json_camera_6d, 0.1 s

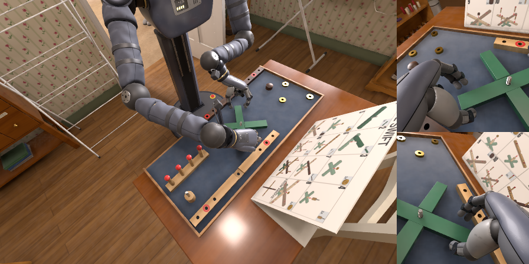R 173 29 675, 15 22 96, 99 -8 -14, 46, tips 15 16 125, 24 77 126, 6 77 125, -10 41 62, -22 40 56. L 173 -116 767, 14 81 56, -99 8 13, 45, tips 15 -17 124, 23 -77 125, 7 -77 125, -10 -41 62, -22 -40 55. Base. Camera 659, -14 -51 -85
{"right": {"position": [0.173, 0.029, 0.675], "rotation": [-0.045, -0.973, 0.226, 0.988, -0.077, -0.137], "gripper": 0.046, "thumb": [0.015, 0.016, 0.125], "index": [0.024, 0.077, 0.126], "middle": [0.006, 0.077, 0.125], "ring": [-0.010, 0.041, 0.062], "little": [-0.022, 0.040, 0.056]}, "left": {"position": [0.173, -0.116, 0.767], "rotation": [-0.063, 0.576, -0.815, -0.988, 0.081, 0.133], "gripper": 0.045, "thumb": [0.015, -0.017, 0.124], "index": [0.023, -0.077, 0.125], "middle": [0.007, -0.077, 0.125], "ring": [-0.010, -0.041, 0.062], "little": [-0.022, -0.040, 0.055]}, "base": [0.000, 0.000, 0.000]}

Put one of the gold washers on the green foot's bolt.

{"right": {"position": [0.171, 0.024, 0.666], "rotation": [-0.045, -0.973, 0.224, 0.988, -0.077, -0.136], "gripper": 0.046, "thumb": [0.015, 0.016, 0.125], "index": [0.024, 0.078, 0.125], "middle": [0.006, 0.078, 0.125], "ring": [-0.010, 0.041, 0.063], "little": [-0.022, 0.040, 0.058]}, "left": {"position": [0.171, -0.122, 0.758], "rotation": [-0.063, 0.576, -0.815, -0.988, 0.081, 0.133], "gripper": 0.045, "thumb": [0.015, -0.017, 0.124], "index": [0.023, -0.077, 0.125], "middle": [0.007, -0.077, 0.125], "ring": [-0.010, -0.041, 0.063], "little": [-0.022, -0.039, 0.056]}, "base": [0.000, 0.000, 0.000]}
